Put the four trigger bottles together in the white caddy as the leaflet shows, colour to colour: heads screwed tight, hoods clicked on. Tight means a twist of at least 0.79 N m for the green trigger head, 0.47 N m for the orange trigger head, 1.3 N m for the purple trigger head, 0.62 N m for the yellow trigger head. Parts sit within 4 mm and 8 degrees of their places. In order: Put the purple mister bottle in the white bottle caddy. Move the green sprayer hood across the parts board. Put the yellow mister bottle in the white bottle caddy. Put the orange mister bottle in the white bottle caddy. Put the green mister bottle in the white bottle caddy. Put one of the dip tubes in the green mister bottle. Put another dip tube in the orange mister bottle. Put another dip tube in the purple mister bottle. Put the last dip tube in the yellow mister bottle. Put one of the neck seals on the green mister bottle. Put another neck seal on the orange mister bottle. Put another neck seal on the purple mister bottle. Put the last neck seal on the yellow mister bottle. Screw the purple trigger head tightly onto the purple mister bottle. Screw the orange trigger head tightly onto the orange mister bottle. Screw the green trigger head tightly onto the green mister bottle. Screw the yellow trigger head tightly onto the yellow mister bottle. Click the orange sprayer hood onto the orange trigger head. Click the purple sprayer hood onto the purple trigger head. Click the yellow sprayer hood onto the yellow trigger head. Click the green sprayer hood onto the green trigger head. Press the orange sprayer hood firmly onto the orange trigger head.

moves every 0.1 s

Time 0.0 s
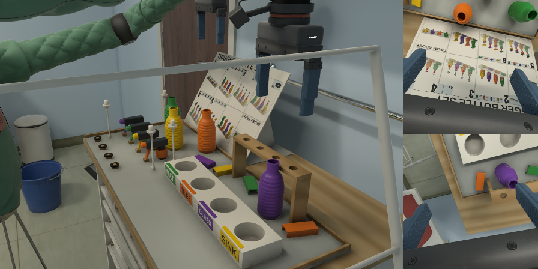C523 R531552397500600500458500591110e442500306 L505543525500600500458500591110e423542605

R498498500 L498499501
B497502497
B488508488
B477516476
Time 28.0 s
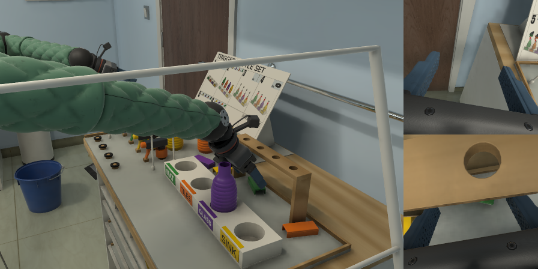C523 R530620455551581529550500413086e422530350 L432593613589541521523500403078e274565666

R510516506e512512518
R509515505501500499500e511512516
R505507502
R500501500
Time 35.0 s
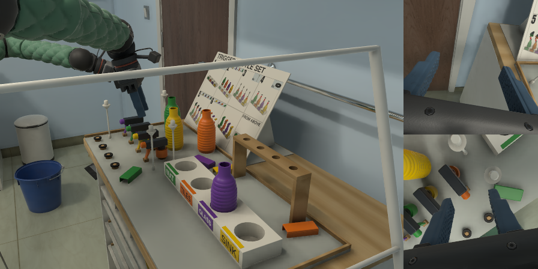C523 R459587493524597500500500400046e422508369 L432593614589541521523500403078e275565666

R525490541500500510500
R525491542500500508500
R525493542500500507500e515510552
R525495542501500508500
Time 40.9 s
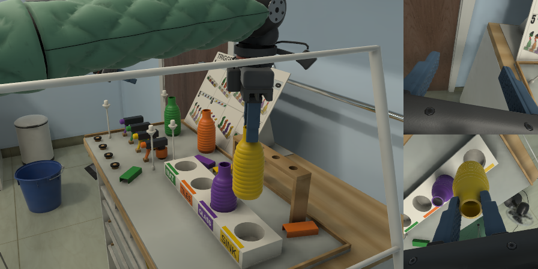C523 R519571399500600500499500400026e411525335 L432593613589541521523500403078e274565666

R503547488
R500538495e506515501
R499523499
R498509500500500500500
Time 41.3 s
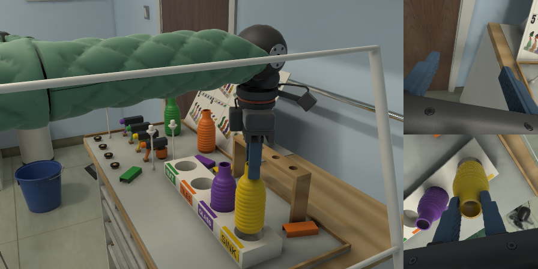C523 R520586398500600500499500400026e411531332 L432593613589541521523500403078e274565666

R498501499
hold
hold
R501507499
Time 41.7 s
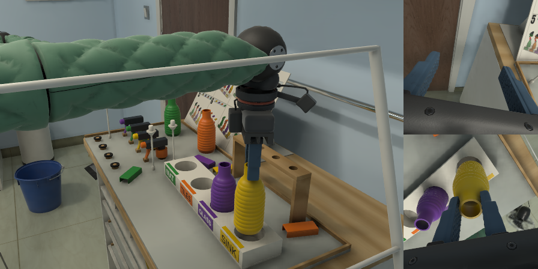C523 R520586398500600500499500400026e411531332 L432593613589541521523500403078e274565666

R503516499
R502522499
R500522499
R499516499
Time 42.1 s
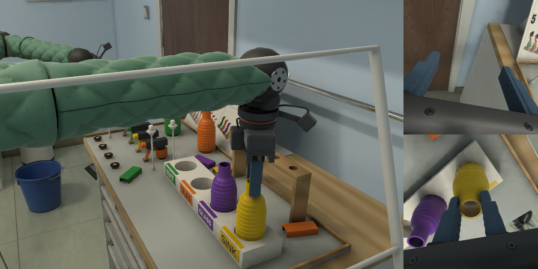C523 R521595398499600500499499400026e412535332 L432593613589541521523500403078e274565666

R499510499
R499505499
hold
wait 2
R499499499500500500520
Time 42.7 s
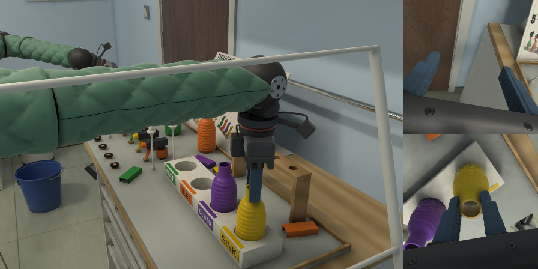C523 R521597398500600499499499400026e412536332 L432593613589541521523500403078e274565666

hold
hold
hold
R499492499
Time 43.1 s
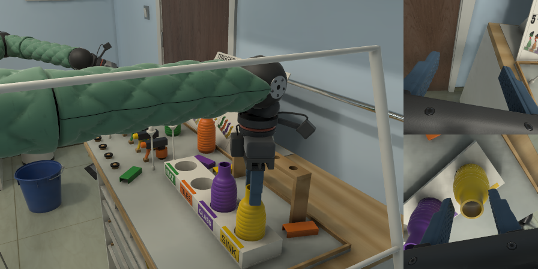C523 R521597398500600499499499400046e412536332 L432593613589541521523500403078e274565666

R498481499
R496475510
R493478529
R491484546e514490526
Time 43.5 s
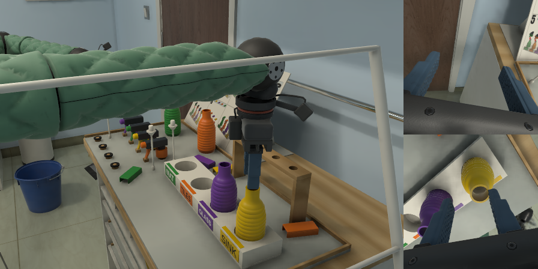C523 R520589403500600500499500400046e413533335 L432592613589541521523500403078e274565666

R490490553e516492529
R489494554e517493531
R489496553
R488496554
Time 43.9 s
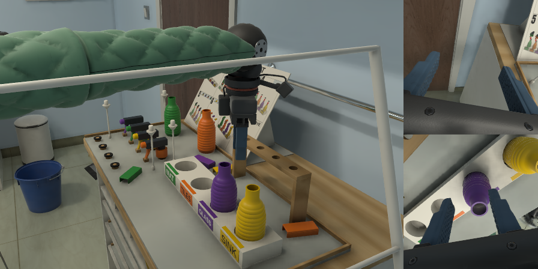C523 R516587426500600499499499400046e419529345 L432593614589541521523500403078e274565666

R488496554
R488495555
R489495554501500500500e516497538
R489496553e515496539
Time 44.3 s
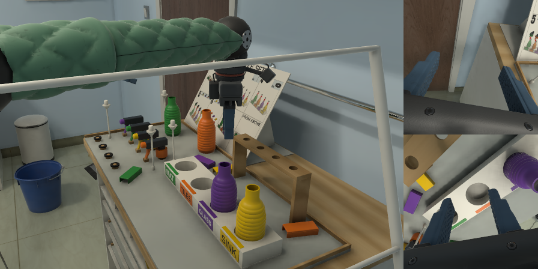C523 R512585450500600500499499400046e425527358 L432593613589541521523500403078e274565666

R489495552
R489495554
R488496555
R488496553
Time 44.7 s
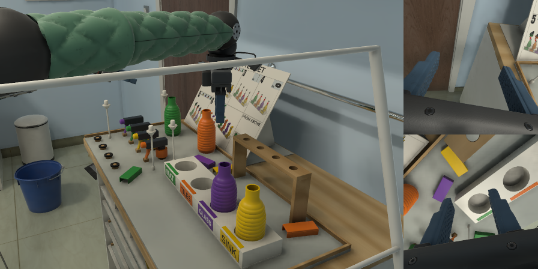C523 R509584473499600500499500400046e430525373 L432593613589541521523500403078e274565666

R488495554
R489495553e509499549
R489496554e508499552
R489497553
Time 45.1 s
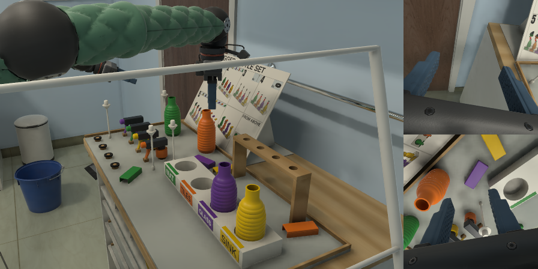C523 R505583496499600500499500400046e433523391 L432593614589541521523500403078e274565666

R488500553
R491506542
R494513526
R497514511
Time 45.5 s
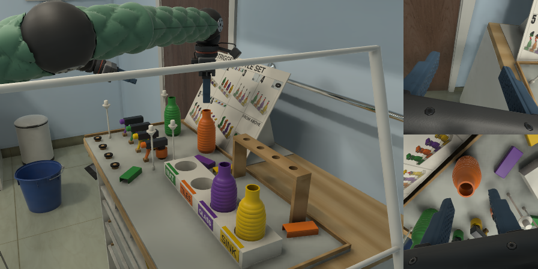C523 R502586514499600500499500400046e435525405 L432593614589541521523500403078e275565666

R498508502
hold
hold
hold
